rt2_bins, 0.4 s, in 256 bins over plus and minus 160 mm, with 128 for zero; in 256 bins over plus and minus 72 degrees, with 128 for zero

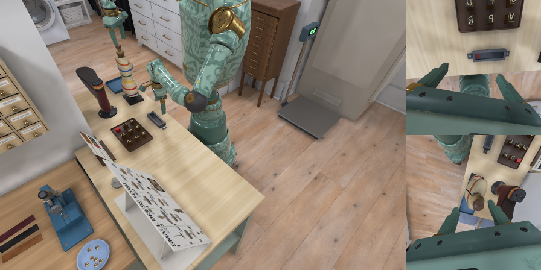R 425 -225 1192, 1 0 -100, 66 75 1, 65. L 328 102 960, 6 0 -100, 2 -100 0, 110. Base. Camera 480 1032 1722, -26 -62 -74, -92 39 0

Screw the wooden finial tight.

0 78 126 145 128 128 128 83 128 128 128 128 128 128 0 128 128 128
